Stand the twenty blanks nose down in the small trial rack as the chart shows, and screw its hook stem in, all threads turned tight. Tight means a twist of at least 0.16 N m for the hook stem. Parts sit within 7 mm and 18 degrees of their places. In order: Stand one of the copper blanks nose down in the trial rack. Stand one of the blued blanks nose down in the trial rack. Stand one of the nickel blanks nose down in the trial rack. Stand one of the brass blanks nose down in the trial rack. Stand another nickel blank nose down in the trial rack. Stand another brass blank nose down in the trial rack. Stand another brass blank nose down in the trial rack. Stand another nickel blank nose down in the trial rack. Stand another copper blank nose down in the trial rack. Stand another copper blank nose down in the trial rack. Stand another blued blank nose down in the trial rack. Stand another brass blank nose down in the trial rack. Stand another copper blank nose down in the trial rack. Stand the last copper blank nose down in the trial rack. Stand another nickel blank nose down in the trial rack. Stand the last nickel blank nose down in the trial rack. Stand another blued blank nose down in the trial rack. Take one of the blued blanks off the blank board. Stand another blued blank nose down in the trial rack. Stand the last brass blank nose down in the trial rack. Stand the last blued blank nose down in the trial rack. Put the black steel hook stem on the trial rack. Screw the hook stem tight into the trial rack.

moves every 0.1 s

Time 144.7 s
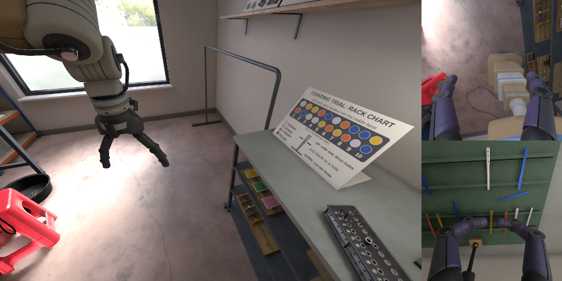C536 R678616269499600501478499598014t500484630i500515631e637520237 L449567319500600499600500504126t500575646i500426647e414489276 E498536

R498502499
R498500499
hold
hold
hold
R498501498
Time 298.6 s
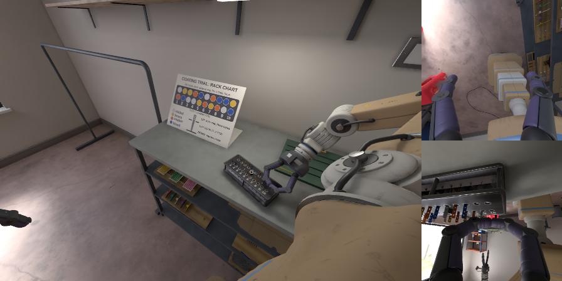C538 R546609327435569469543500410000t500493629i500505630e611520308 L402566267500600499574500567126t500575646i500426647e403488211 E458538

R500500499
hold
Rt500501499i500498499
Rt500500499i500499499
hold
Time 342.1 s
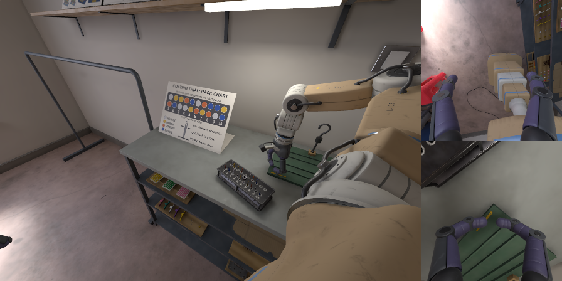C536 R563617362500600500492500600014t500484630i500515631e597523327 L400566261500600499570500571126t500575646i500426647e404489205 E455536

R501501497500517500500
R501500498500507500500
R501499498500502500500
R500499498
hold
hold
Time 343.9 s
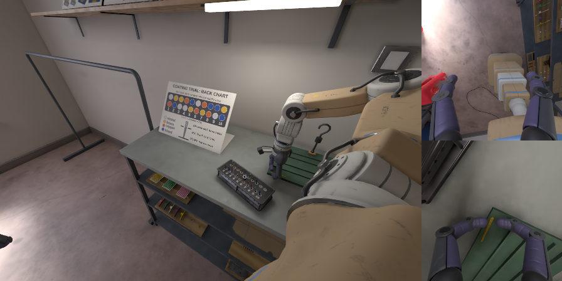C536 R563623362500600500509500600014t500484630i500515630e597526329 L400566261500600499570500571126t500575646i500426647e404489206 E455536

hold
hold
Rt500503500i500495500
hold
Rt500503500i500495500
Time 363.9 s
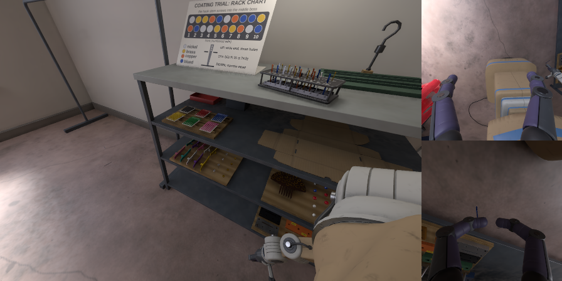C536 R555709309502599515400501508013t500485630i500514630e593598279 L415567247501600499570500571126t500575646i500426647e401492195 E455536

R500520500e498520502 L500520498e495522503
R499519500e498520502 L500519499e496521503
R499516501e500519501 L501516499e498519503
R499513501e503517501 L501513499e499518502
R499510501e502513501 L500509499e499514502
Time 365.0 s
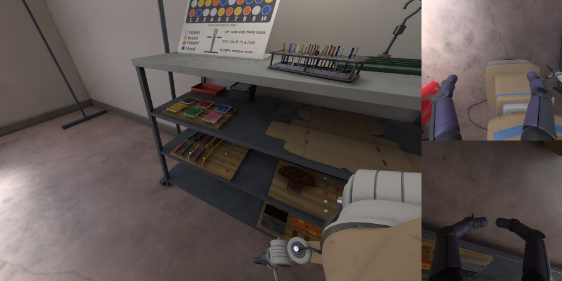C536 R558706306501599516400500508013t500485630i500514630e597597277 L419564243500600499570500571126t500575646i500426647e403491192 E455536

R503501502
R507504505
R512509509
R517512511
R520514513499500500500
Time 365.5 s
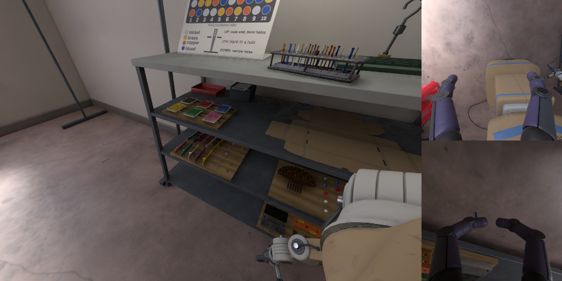C536 R563710310501599516400500508013t500485630i500514630e596598279 L419564243500600499570500571126t500575646i500426647e403491192 E455536

R520515515
R520515515 L500499499
R519515514499500499500
R515515511
R510514507
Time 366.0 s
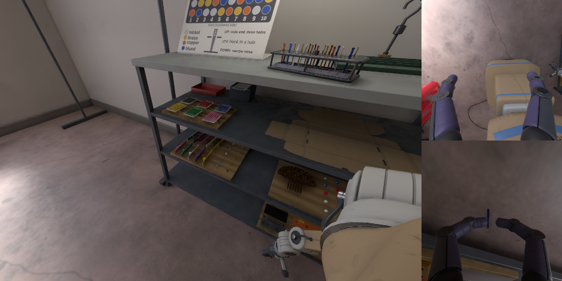C536 R572719317501599514400500507013t500485630i500514630e590601285 L419564243500600499570501571126t500575646i500426647e403491192 E455536

R506510503
R502505501
R500502501
hold
R500499500
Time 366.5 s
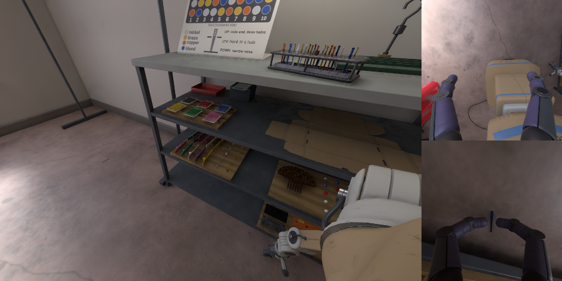C536 R574723318502599514400501508013t500485630i500514630e585603286 L419564243500600499570501571126t500575646i500426647e403491192 E455536

hold
hold
R500502500
R499505500
R500508499500501501500
R500509499
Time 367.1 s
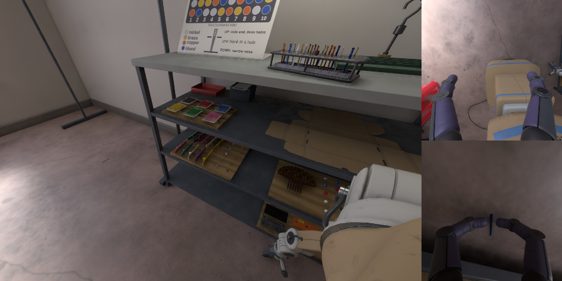C536 R574726318501599514400499508013t500485630i500514630e581604287 L419564243500600499570501571126t500575646i500426647e403491192 E455536

R500507500
R499504500
R500501500
hold
hold
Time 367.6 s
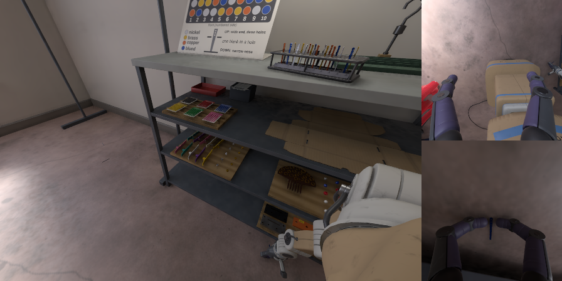C536 R573728318501599514400499508013t500485630i500514630e576606289 L419564243500600499570501571126t500575646i500426647e403491192 E455536

R500499500501500499500
hold
R500500501
hold
Ri500501501
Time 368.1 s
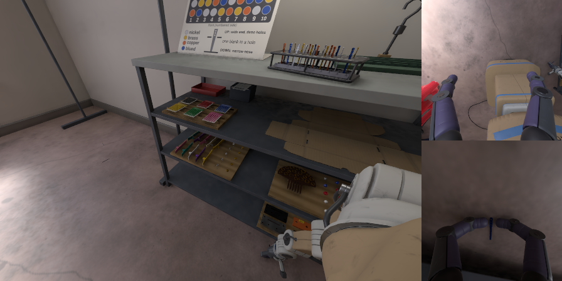C536 R574729319501599514400500508012t500485629i500514630e575606289 L419564243500600499570500571126t500575646i500426647e403491192 E455536

Rt500499501
Rt500499502
hold
Rt500504501i500497501
Ri500496501
hold
R500499500500499500500t500503501i500496501
Rt500503501i500496501
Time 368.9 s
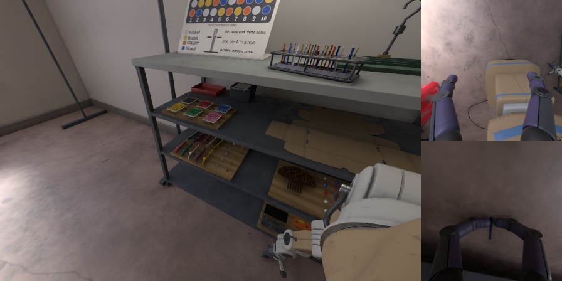C536 R574729319501599514400500508003t500490630i500510630e575606289 L419564243500600499570500571126t500575646i500426647e403491192 E455536

Rt500503501i500496501
R501500499t500503500i500495500
Rt500499500i500499500
Rt500501499i500496498
Rt500503498i500493496
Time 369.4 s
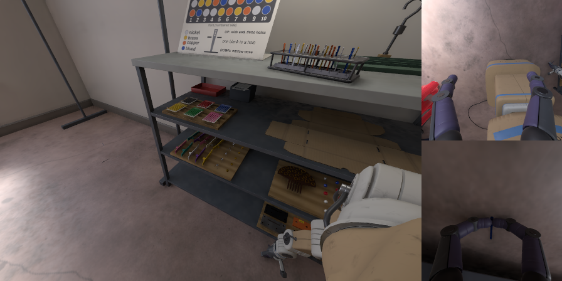C536 R574729319501599514400500508000t500492629i500509630e575606289 L419564243500600499570500571126t500575646i500426647e403491192 E455536

R501499499t500504498i500492496
R501497499
R501495499
R500491499
R499487498i500493497
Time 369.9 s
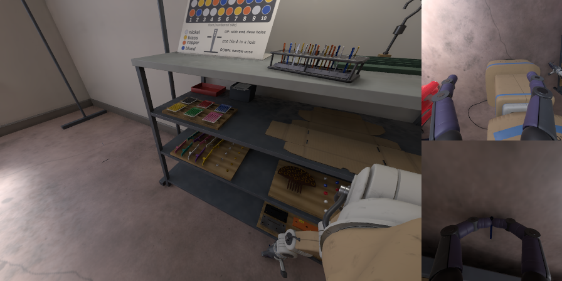C536 R574726318502599514400500508000t500491630i500508630e579605288 L419564243500600499570501571126t500575646i500426647e403491192 E455536

R498484495t500502499i500496498
R494483492i500497498
R491481488i500496498
R488481485t500503498i500495497
R484480484
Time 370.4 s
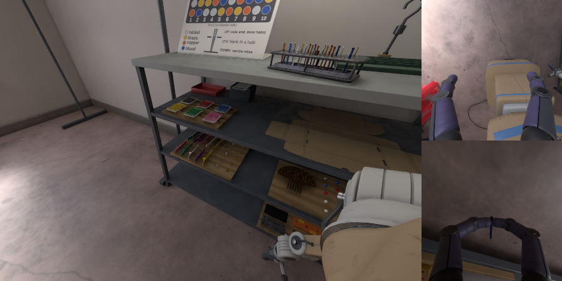C536 R569718313502599514400501508000t500491630i500508631e591601282 L419564243500600499570501571126t500575646i500426647e403491192 E455536

R480479484t500504497i500494496
R479479484i500493496
R481482486t500505497i500492495
R485486489
R490491494
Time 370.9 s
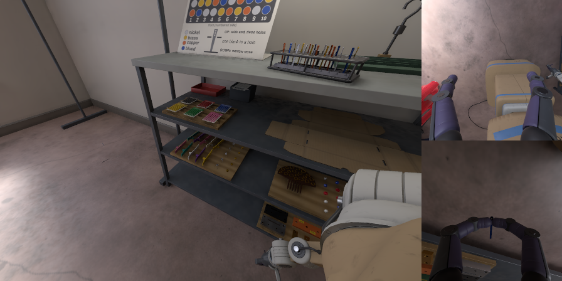C536 R560709306502599514400501508000t500491630i500508631e596598277 L419564243500600499570501571126t500575646i500426647e403491192 E455536

R495495497t500504498i500493496
R497497499t500503499i500495498
Rt500502499i500496498
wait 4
R501499500
hold
hold
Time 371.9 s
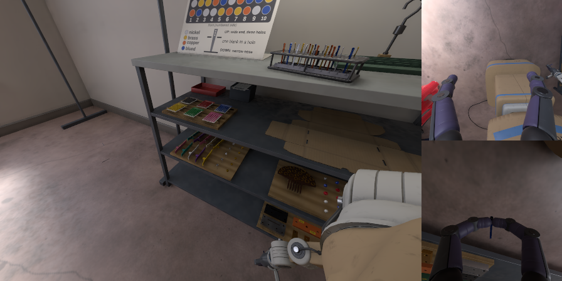C536 R559708305501599514400500508000t500491630i500508631e596598277 L419564243500600499570501571126t500575646i500426647e403491192 E455536

hold
R500498500 L500498499
R500495501 L500495499
R499492501e500495500 L501492499e501494500
R499488501e498491499 L501488499501500500500e502489499
R499485500e498487499 L501485499e502486499
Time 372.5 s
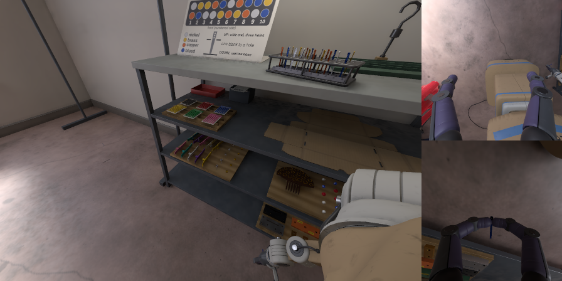C536 R558708307501599514400500508000t500491630i500508631e596599277 L418563244500600500570500571126t500575646i500426647e403492192 E455536

R500483500e499485500 L500483499e503484500
R500480500e500483500 L500480499e504481500
R500477500e501481499 L500477499e505479500
R499474500501500500500e503479498 L500474499e506477499
R500473500e504479499 L500473499e507477499
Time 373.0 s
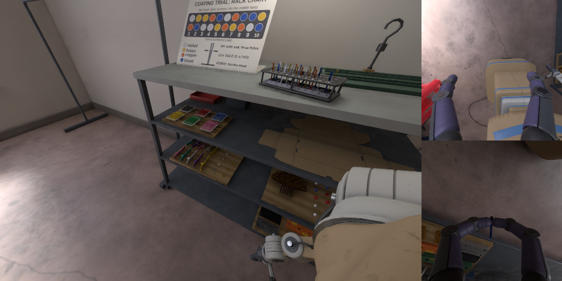C536 R554707310501599515400500507000t500491630i500508631e593600280 L415562247500600500570500571126t500575646i500426647e402492194 E455536

R500476500e502480499 L501476499e505479500
R499478500e500481499 L501479498e503480500
R500478499e500481499 L500478499e504480500
R500478500e500481499 L500478499e504480500
R500479500e499482499 L500480499e503481500
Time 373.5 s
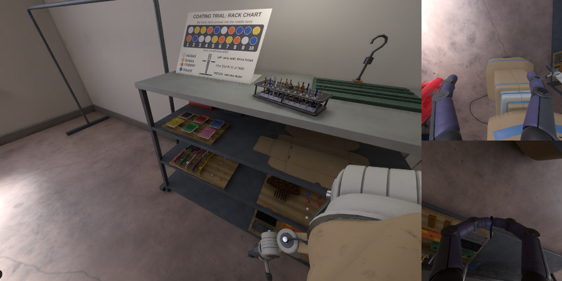C536 R551707313501599515400500508000t500491630i500508631e591601282 L412562249500600500570500571126t500575646i500426647e402492196 E455536

R500478500e500481499 L500479499e504480500
R500478500e500481499 L500478499e504480500
R500480500e499482500 L501480499e503481501
R500479499e500481499 L500479499e504480501
R501478499e500481499 L500478499e504480500
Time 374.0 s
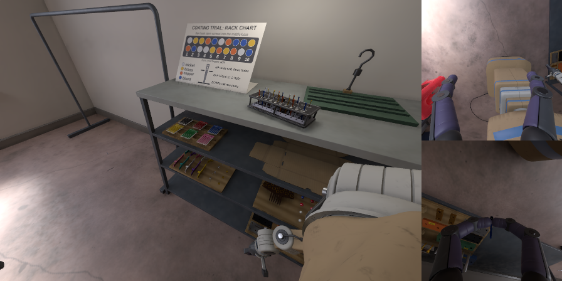C536 R549707315501599515400500507000t500491630i500508631e589602284 L409563252500600500570500571126t500575646i500426647e402492199 E455536

R500478500e500481499 L500479499e503480500
R500480500e499481500 L500480499e503481500
R500479499e499481500 L500479499e503481500
R501479499e500481499 L500479498e503481500
R501478499e500481499 L500479498e503481501
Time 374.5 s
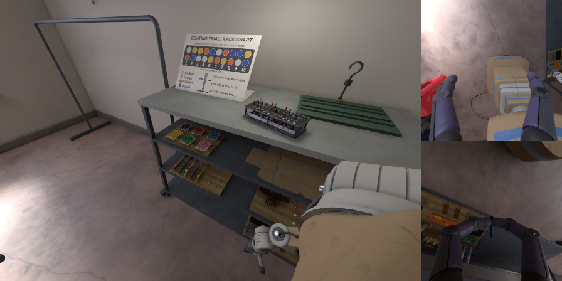C536 R547708317501599515400500507000t500491630i500508631e587603285 L407563254500600500570500571126t500575646i500426647e401493201 E455536

R500479500e499481500 L501480499e503481501
R500477500e500480500 L501478499e504479501
R500477500e500480500 L500478499e504479501
R500478500e499480499 L500478499e503480501
R500480499e498481499 L500480499e502481501
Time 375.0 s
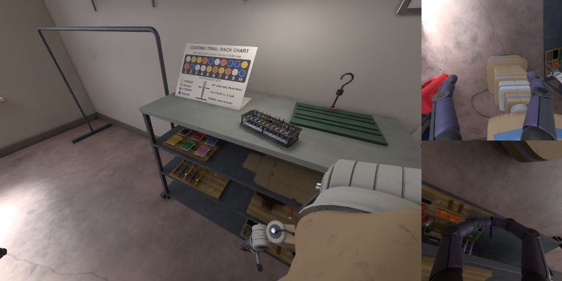C536 R545708319501599515400500507000t500491630i500508631e585603287 L405564256500600500570500571126t500575646i500426647e401493203 E455536

R500477499e500479500 L500477499e503479501
R500476499e501479500 L500477498e503479501
R500477499e500480500 L500478498e503480501
R501479499e499481500 L500480499e502480501
R501480499e499481499 L500480499e503481501
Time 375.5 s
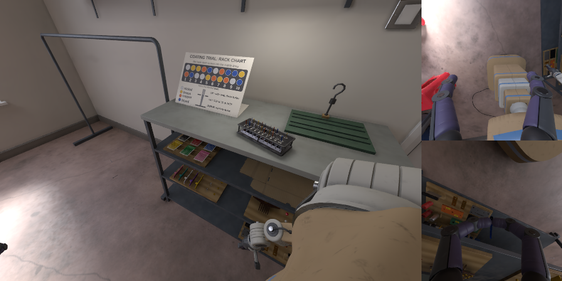C536 R543708321501599515400500508000t500491630i500508631e584604288 L403564258500600500570500571126t500575646i500426647e401494204 E455536

R500478499e499480499 L500478499e503480501
R500478499e499480500 L500478498e503480501
R500478499e499480500 L500478499e503480501
R501479499e499481500 L500479499e502481502
R501479499499500500500e499481500 L500480498e502481501
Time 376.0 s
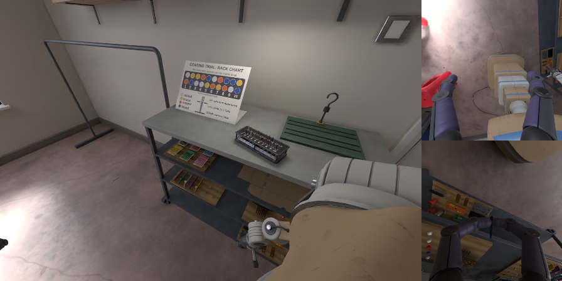C536 R542709322501599515400500507000t500491630i500508631e582604289 L402564259500600500570500571126t500575646i500426647e401494206 E455536

R500478499e499480500 L501479498e502480501
R500478500e499480500 L501479499e502480502
R500478499e499480500 L500479499e502480502
R500478499e499480500 L499479499e502480501
R500478499e499480500 L500479498e502480501
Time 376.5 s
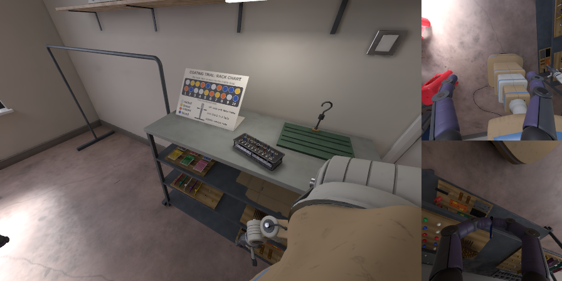C536 R541709323501599514400500508000t500491630i500508631e581604290 L401565261500600500570500571126t500575646i500426647e400494207 E455536

R500480499e498481501 L500480498e501481502
R500483499e496481501 L500483498e500482502
R500486500e496484501 L500487499500500500500e499485502
R500489499e498489500 L500490499e500490502
R501492499e500494500 L500493498e501495501
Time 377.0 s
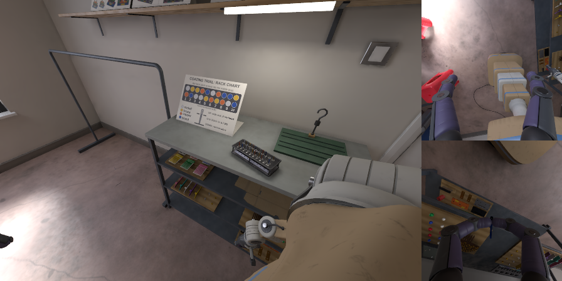C536 R540711324501599514400500507000t500491630i500508631e579604291 L400567261500600500570500571126t500575646i500426647e400494208 E455536

Re500498500
hold
hold
hold
R499498499e501497512
Re502493523
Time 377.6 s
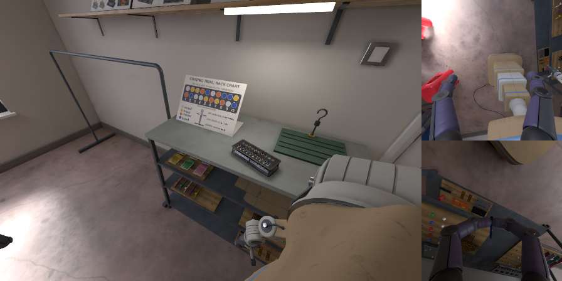C536 R540711324501599514400500508000t500491630i500508631e580603293 L400567261500600500570500571126t500575646i500426647e399494207 E455536

Re501491529 L501498499
Re498490529
Re496491527
Re494491526
Re492492525
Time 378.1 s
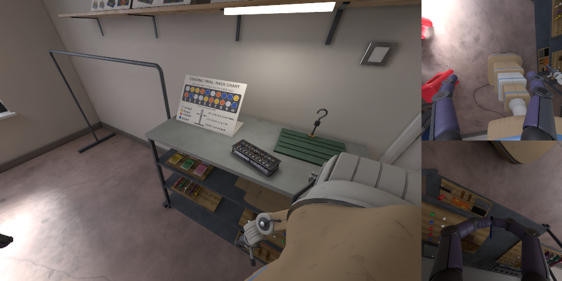C536 R540711324501599515400500508000t500491630i500508631e579599307 L400567261500600500570500571126t500575646i500426647e400494207 E455536

Re491492524
Re489492522
Re487492521
Re486493520
Re485493519
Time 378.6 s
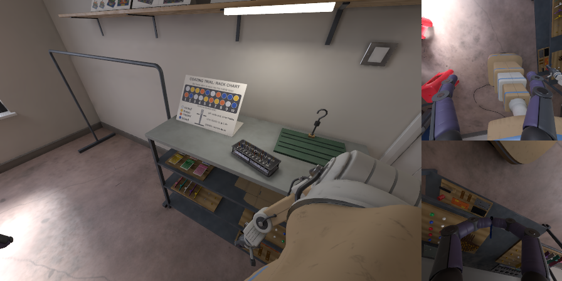C536 R540711324501599514400500508000t500491630i500508631e573594319 L400567261500600500570500571126t500575646i500426647e400494207 E455536

Re484494517
Re483494516
Re482494516
Re480494515
R497495500500501500500
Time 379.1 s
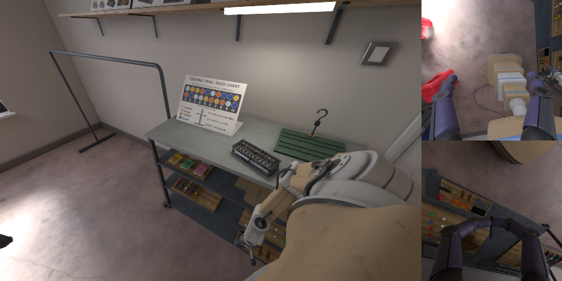C536 R540711323501599514400500508000t500491630i500508631e564591327 L400566261500600500570500571126t500575646i500426647e400494207 E455536

R492491501500503500500e492495508
R485484503500506500500 L500499498
R476476504500508501500
R471471505500510501500t500503498
R470469506500510501500i500495497
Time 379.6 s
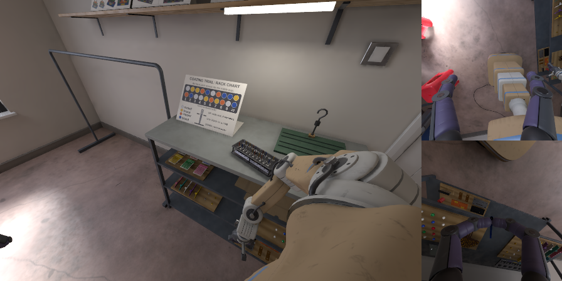C536 R531701325501599514402499519000t500491630i500508631e562586331 L400566261500600500570500571126t500575646i500426647e400494207 E455536

R470466507500511501500t500504497i500494496
R472465506500511501500i500493496
R473463506500511501500t500505497e488490510
R475463507501511501500i500492495e486490510
R476461506500511501500e484490509
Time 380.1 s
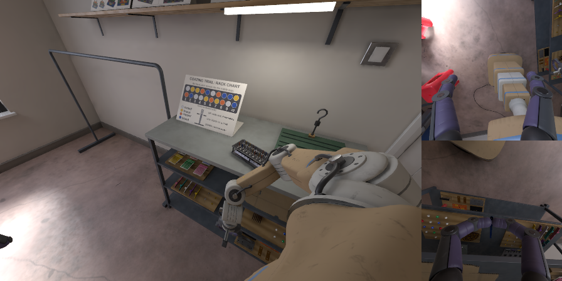C536 R516683329501599514408495539000t500492630i500508631e558581337 L400566261500600500570500571126t500575646i500426647e400494207 E455536

R478460505500511501500e482489510
R480460505500511502500e482486511
R481458506500511503500e484483512
R484458506499511505500e489476513
R485457505499512508500e498472513
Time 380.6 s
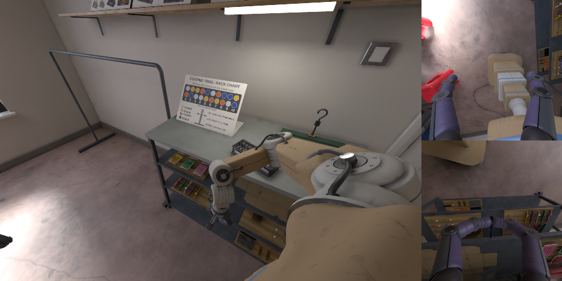C536 R505661333497599514418490556000t500491630i500508631e552572343 L400566261500600500570500571126t500575646i500426647e400494207 E455536

R488457505498511511500
R491457505498511513500
R493455505497511515500
R495454504496511516500
R498455504496511517500
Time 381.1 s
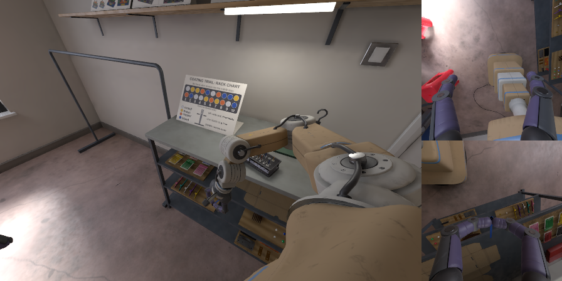C536 R500638336476596512436474573000t500491630i500508631e565559345 L400567261500600500570500571126t500575646i500426647e400494207 E455536

R501456504495511517500
R505455504494511519500
R508455503493511520500
R513456502492511520500
R516458502491511520500
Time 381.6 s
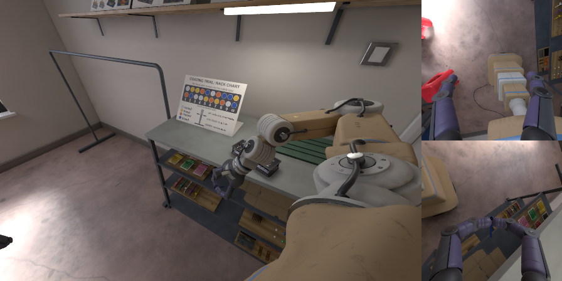C536 R503615338448585511464467587000t500492630i500508631e592542334 L400567261500600500570500571126t500575646i500426647e399494207 E455536

R521461501490510521500e546463449
R526463501489509521500
R532466501489509522500
R536471500489509521500
R539478500489508520500
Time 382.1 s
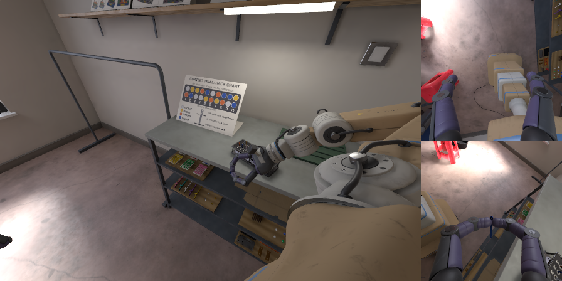C536 R516597339422563508492478597000t500492630i500508631e612524305 L400566261500600500570500571126t500575646i500426647e399494207 E455536

R542483499488506520500
R543488498489505518500
R543492497490504516500
R533495496492503512500
R522497497495502508500
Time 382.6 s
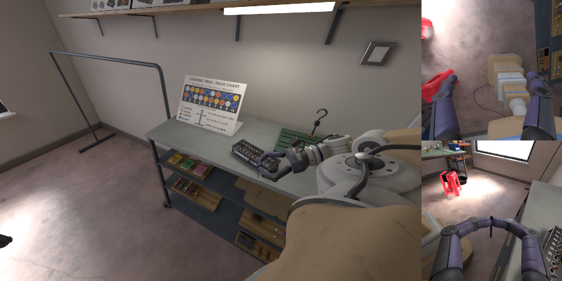C536 R536590338408539506505497600000t500492630i500508631e616524289 L400566261500600500570500571126t500575646i500426647e399494207 E455536

R513499498497501504500
R506499499499500502500t500504497i500494497
Rt500503498i500497498
hold
hold
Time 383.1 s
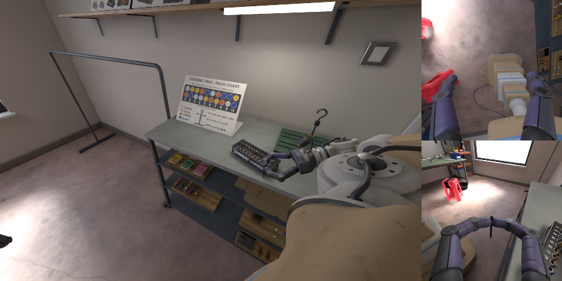C536 R540590338406535506506500600000t500492630i500508631e617525288 L400567261500600500570500571126t500575646i500426647e399494207 E455536

Rt500502498
hold
R501498498
R500498497
hold
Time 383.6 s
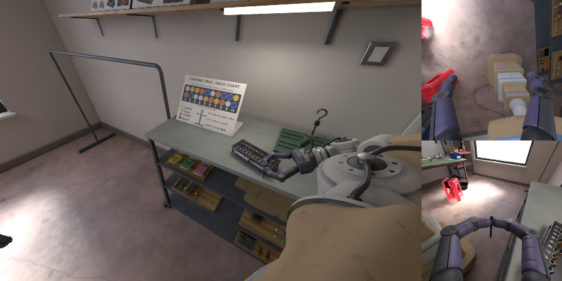C536 R540590338406535506506500600000t500491630i500508630e617525288 L400566261500600500570500571126t500575646i500426647e399494207 E455536

R500499498
hold
hold
B501495500
B504484500
B508470499
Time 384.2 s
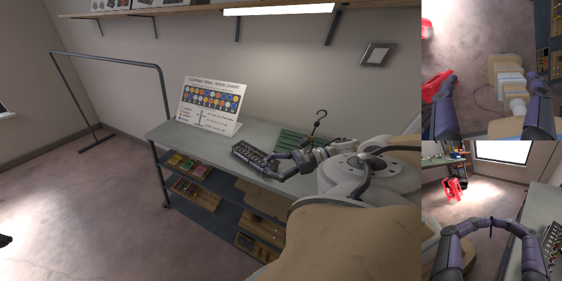C536 R540590338407535506506499600000t500491630i500508630e618525289 L400567262500600500570500571126t500575646i500426647e400494209 E455536

B512457499
B514448499
B515443499
B515444499
B514448499
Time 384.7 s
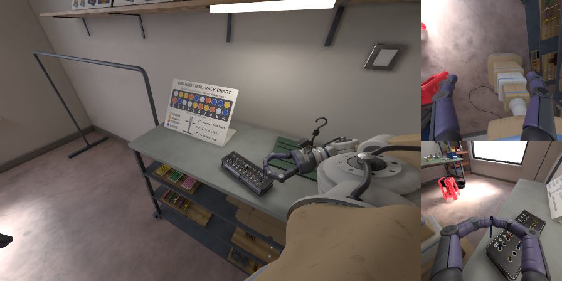C536 R540590337406535506506500600000t500491630i500508630e617525287 L400566261500600500570500571126t500575646i500426647e399494207 E455536

B512457499
B508471499
B504486500
hold
hold
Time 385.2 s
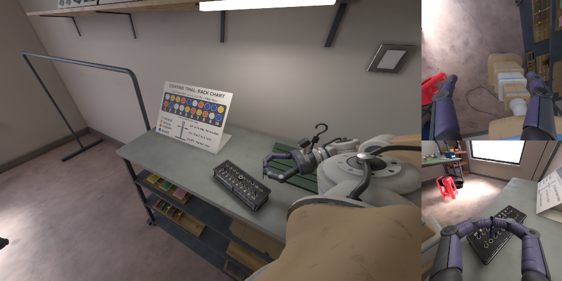C536 R540590336406535506506500600000t500491630i500508630e617524286 L399566260500600500570500571126t500575646i500426647e398494206 E455536

hold
hold
R501503504496501504500 L501499500
R501505505492501508500
R501509509488502512500
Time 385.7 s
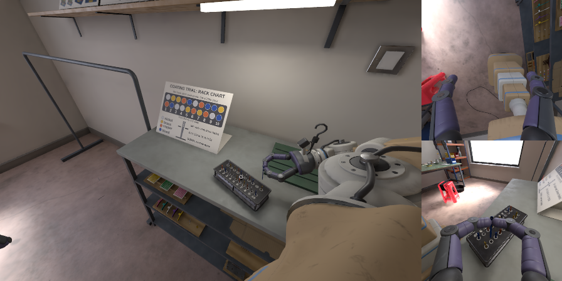C536 R540591339405530505507506600000t500491630i500508630e617529289 L400567261500600500570500571126t500575646i500426647e399494207 E455536

R502512512486502515500
R502513510489502512500t500503498
R501512504493501507500i500497499
R499511499497501503500e500518499
R499509496e500513497
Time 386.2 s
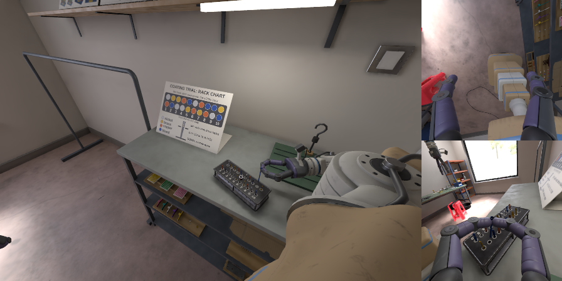C536 R541598343401513503506524597000t500492630i500508631e617545293 L399566261500600500570500571126t500575646i500426647e399494207 E455536

R500507496t500502499i500496498e499510499
R500505497e499506501
Re500503499
R500500499
hold
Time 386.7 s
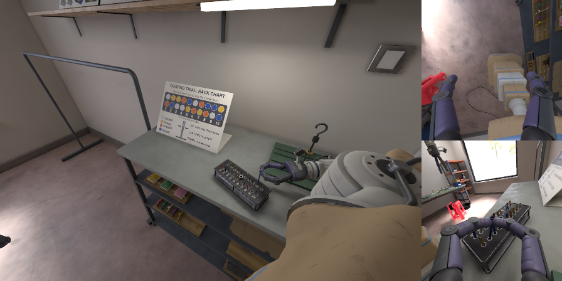C536 R541601342401513504507524597000t500492630i500508631e617547292 L400566261500600500570500571126t500575646i500426647e399494207 E455536

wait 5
R500498499
hold
hold
R500498497502500500500
R499497496504499499500
R499497495506499498500
